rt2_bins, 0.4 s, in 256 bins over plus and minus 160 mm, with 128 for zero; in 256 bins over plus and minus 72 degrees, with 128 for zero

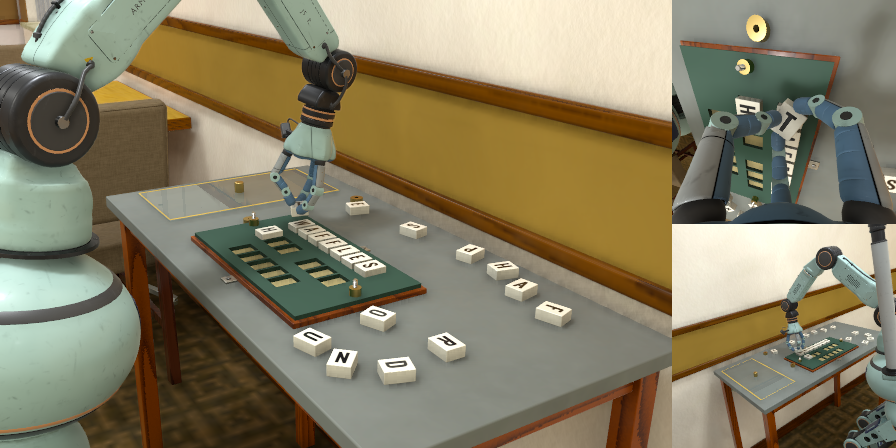R 447 44 62, -22 12 -97, 75 -62 -24, 26, tips 0 -11 140, 25 6 145, -25 6 145. Base. Camera -435 -941 498, 66 67 -34, 71 -71 0

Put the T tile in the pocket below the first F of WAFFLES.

0 85 93 125 124 128 56 235 128 128 128 128 128 128 128 128 128 128 128 128
